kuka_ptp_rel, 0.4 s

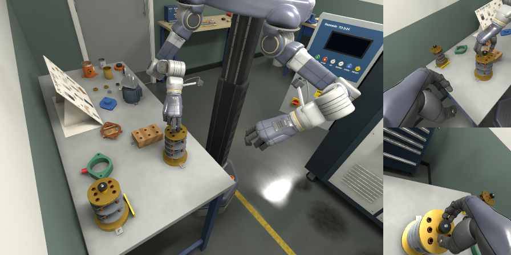R joints 33 32 -78 109 22 -78 19, 422 0 1021, 0 -1 -100, 80 60 -1, 34, tips 14 22 124, 24 71 126, 6 71 125, -10 40 63, -22 40 56. L joints 82 71 -72 89 106 -86 -28, 422 329 1151, -22 -26 -94, -77 64 0, 28, tips 15 -25 125, 24 -68 126, 6 -69 126, -10 -40 66, -22 -39 60. Torso joints 734. Base. Camera 958 414 1613, -64 -40 -66, -59 81 8

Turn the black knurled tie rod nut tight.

R: PTP_REL {A1 -0.17, A2 13.46, A3 1.27, A4 -13.58, A5 41.48, A6 4.66, A7 -49.43}
R: SET_middle({middle_x 0.0, middle_y 1.1, middle_z 1.0})
R: SET_ring({ring_x 0.0, ring_y 0.0, ring_z 1.1})
R: SET_little({little_x -0.4, little_y 0.0, little_z 1.0})
L: PTP_REL {A1 0.12, A2 -0.08, A3 -0.04, A4 0.11, A5 -0.04, A6 0.02, A7 -0.03}
